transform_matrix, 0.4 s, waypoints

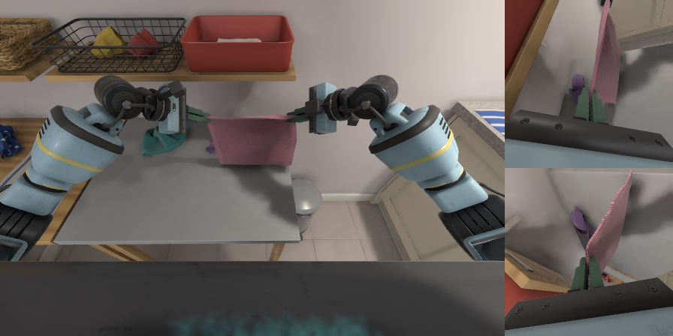R 583 -112 235, 49 62 -61, -78 0 -63, 4. L 580 133 236, 49 -62 -61, -79 -1 -62, 3. Base. Head 0 52. Camera 131 0 581, 62 0 -79, 0 -100 0
right matrix: 0.392 -0.778 0.491 0.583 -0.785 -0.004 0.619 -0.112 -0.480 -0.628 -0.613 0.235; gripper: 0.004
left matrix: -0.375 -0.788 0.489 0.580 -0.784 -0.013 -0.621 0.133 0.496 -0.616 -0.613 0.236; gripper: 0.003
base: 0.000 0.000 0.000
head: 0.000 0.906

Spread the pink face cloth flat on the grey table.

right matrix: 0.391 -0.780 0.489 0.534 -0.785 -0.005 0.620 -0.112 -0.481 -0.626 -0.614 0.193; gripper: 0.003
left matrix: -0.376 -0.789 0.486 0.530 -0.783 -0.011 -0.622 0.133 0.496 -0.615 -0.613 0.195; gripper: 0.005
